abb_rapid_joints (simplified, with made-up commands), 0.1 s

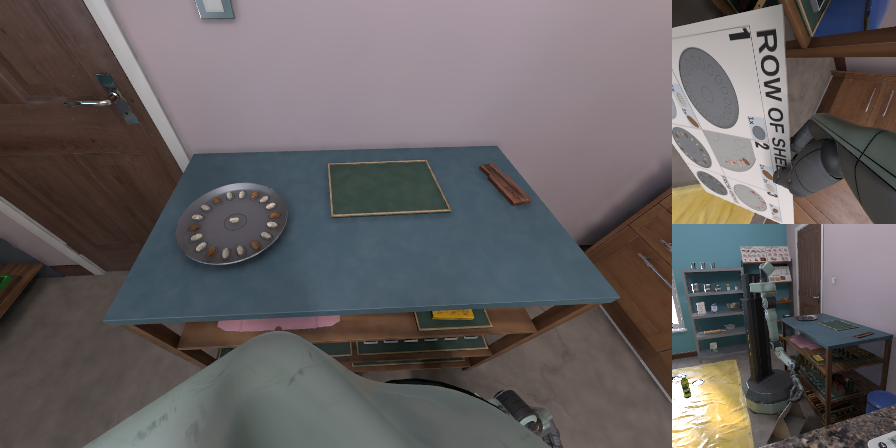R joints 21 4 77 -28 -44 -49, 528 -298 400, -9 -82 -56, 87 21 -44, 0, tips 21 49 148, 27 64 151, 6 65 149, -16 59 146. Torso joints 375. Base. Camera 75 63 1351, 37 53 -76, 82 -58 0
MoveAbsJ [21.4,4.1,77.2,-28.3,-44.1,-49.3], v10, fine, tool0;
g_MoveTo 0.0;
Set_thumb [20.6,48.9,148.1];
Set_index [27.5,64.5,150.9];
Set_middle [5.7,64.6,149.0];
Set_ring [-16.2,59.2,145.7];
Set_torso [374.7];
Set_base [0.0,0.0,0.0];

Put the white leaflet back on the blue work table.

MoveAbsJ [21.3,4.3,76.1,-29.0,-43.5,-48.6], v200, fine, tool0;
g_MoveTo 0.2;
Set_thumb [24.6,85.0,129.7];
Set_index [25.3,37.8,138.2];
Set_middle [6.1,55.9,144.6];
Set_ring [-16.2,59.4,145.7];
Set_torso [399.7];
Set_base [0.0,-0.1,0.0];
